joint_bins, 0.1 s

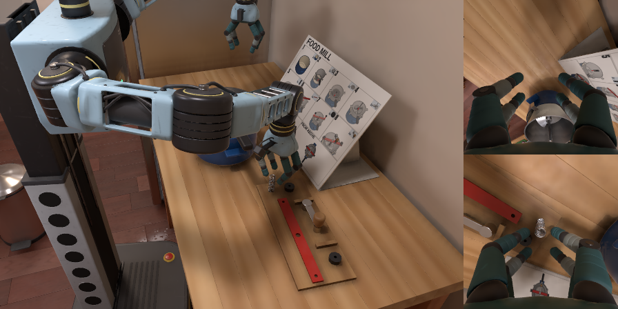R joints 96 34 -112 92 -85 71 105, 501 -143 59, 0 0 -100, -65 76 0, 30, tips 18 -24 131, 19 23 131, -19 23 131, -19 -22 131. L joints 109 62 -96 103 -79 99 13, 462 287 235, 0 0 -100, 88 -48 0, 52, tips 19 34 131, 19 -34 131, -19 -34 131, -19 34 131. Torso joints 730. Base. Camera 319 -849 680, 7 79 -61, 100 -9 0

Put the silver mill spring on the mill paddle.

128 128 128 128 128 128 128 55 128 129 128 128 127 128 128 126 128 128 129 128 128 128 128 128 128 128 128 119 128 128 128 128 128 128 128 128 128 128 128 128 128 128 128 128
